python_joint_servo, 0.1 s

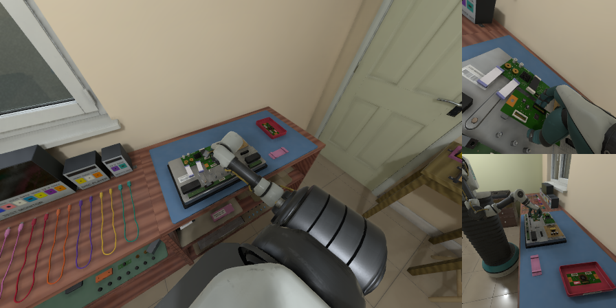R joints 4 32 108 18 -74 24, 467 -397 118, 1 -1 -100, 97 -25 2, 53, tips 15 14 125, 24 81 126, 7 81 126, -10 41 59, -22 41 53. Torso joints 409. Base. Head -46 46. Camera 51 -62 713, 48 -50 -72, -72 -70 0
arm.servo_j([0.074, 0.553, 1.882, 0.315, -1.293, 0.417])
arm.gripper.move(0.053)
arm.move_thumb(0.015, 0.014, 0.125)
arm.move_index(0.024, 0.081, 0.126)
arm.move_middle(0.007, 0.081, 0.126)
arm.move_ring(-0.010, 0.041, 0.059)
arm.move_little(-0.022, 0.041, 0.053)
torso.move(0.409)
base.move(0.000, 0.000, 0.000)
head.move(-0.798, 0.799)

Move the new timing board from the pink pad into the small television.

arm.servo_j([0.064, 0.558, 1.867, 0.318, -1.269, 0.416])
arm.gripper.move(0.038)
arm.move_thumb(0.015, 0.019, 0.125)
arm.move_index(0.024, 0.079, 0.125)
arm.move_middle(0.007, 0.079, 0.125)
arm.move_little(-0.021, 0.041, 0.054)
